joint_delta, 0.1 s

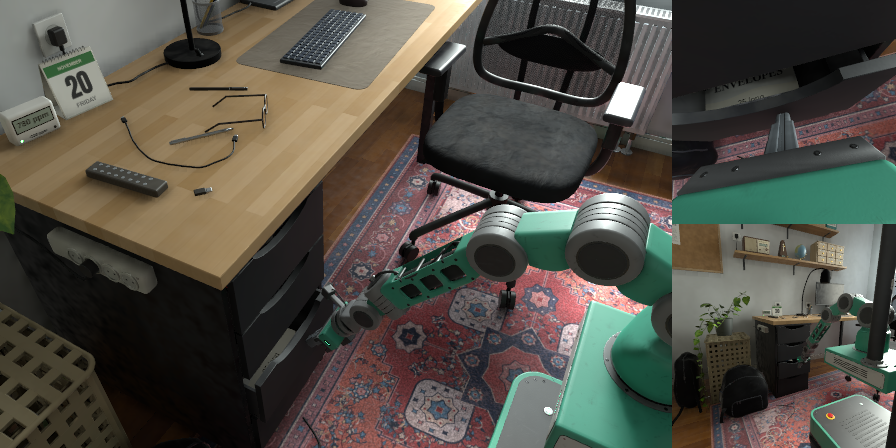R joints -1 68 36 44 0 -3 0, 726 6 86, 58 0 -82, 1 -100 0, 0. Torso joints 249. Camera 263 728 1229, 36 -66 -66, -87 -49 0

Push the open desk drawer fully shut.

R502536472464497523500501
